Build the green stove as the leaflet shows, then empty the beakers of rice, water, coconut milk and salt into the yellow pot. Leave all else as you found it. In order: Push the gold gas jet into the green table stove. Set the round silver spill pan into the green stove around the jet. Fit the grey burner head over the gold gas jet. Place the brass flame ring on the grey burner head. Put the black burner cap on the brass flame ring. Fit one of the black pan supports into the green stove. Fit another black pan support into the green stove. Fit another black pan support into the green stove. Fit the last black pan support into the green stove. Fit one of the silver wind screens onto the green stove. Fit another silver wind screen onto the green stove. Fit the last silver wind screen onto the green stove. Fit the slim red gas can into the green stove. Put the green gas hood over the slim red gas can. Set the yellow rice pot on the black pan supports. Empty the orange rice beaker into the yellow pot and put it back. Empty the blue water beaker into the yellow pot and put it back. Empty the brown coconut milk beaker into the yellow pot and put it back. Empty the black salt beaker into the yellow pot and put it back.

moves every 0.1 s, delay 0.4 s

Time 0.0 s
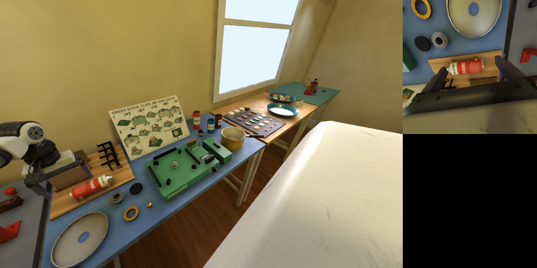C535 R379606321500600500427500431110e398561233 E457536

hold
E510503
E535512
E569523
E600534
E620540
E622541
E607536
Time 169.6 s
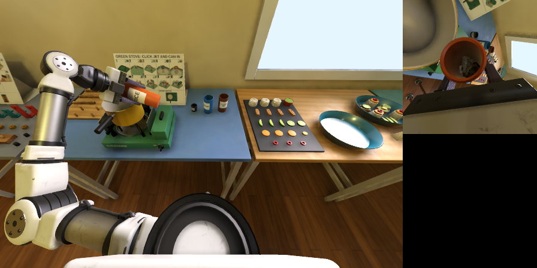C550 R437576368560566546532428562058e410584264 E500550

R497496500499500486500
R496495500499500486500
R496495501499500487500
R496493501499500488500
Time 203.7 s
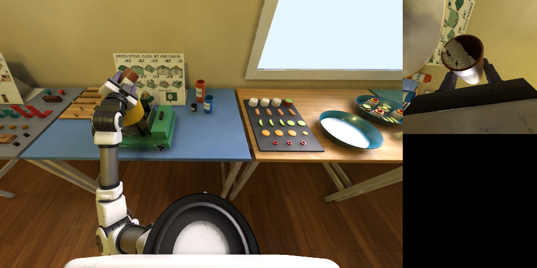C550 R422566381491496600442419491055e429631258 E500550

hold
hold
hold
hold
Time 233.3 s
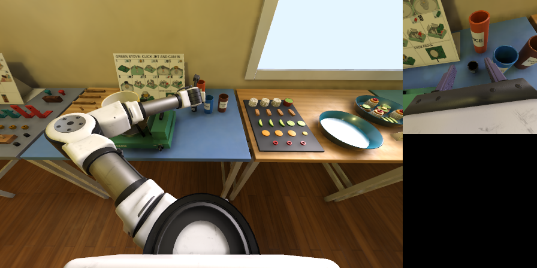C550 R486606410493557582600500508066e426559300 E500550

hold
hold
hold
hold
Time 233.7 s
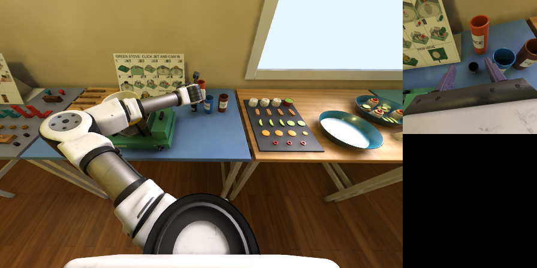C550 R486604409493558582600500508066e426557299 E500550

hold
hold
hold
hold
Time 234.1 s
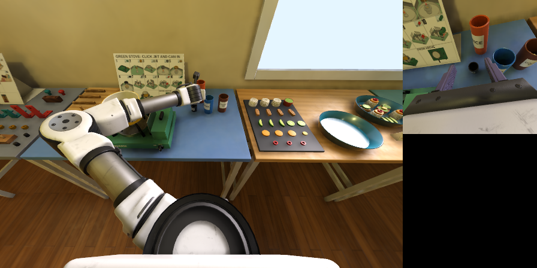C550 R486604409494557582600500508066e426557299 E500550

hold
hold
hold
hold
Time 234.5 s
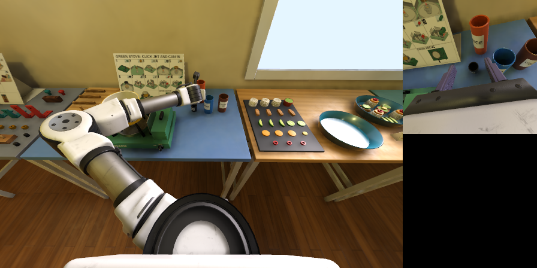C550 R486604409494557582600500508066e426557299 E500550

hold
hold
hold
hold
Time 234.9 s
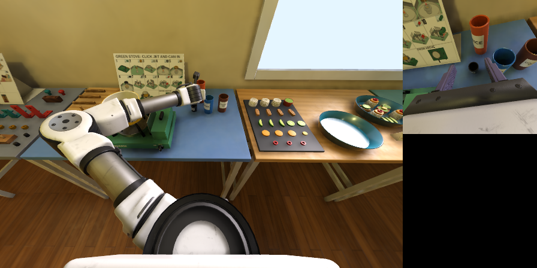C550 R486604409494557582600500508066e426557299 E500550

hold
hold
hold
hold
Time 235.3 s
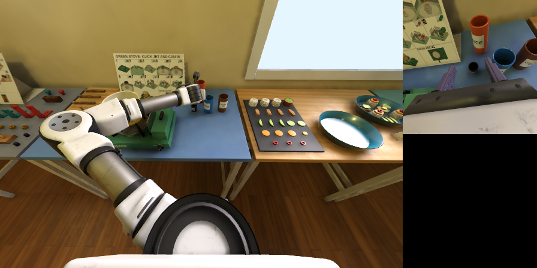C550 R486604409494557582600500508066e426557299 E500550

hold
hold
hold
hold
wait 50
done
